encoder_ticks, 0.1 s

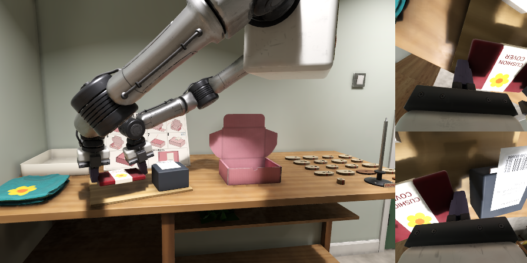R joints 57 6 -93 64 56 -88 100, 508 -30 82, -3 -30 -95, -56 -79 26, 0. L joints 49 17 -68 61 50 -70 8, 604 115 83, 13 -7 -99, -55 -84 -1, 0. Torso joints 492. Base. Camera -64 695 366, 43 -89 -15, -90 -43 1
2700,2111,987,2779,2688,1052,3182,0,2611,2239,1269,2744,2622,1257,2142,0,492,0,0,2048

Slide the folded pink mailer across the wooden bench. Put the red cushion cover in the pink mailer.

2744,2167,991,2919,2704,1000,3173,0,2615,2294,1274,2910,2616,1165,2294,0,492,0,0,2048
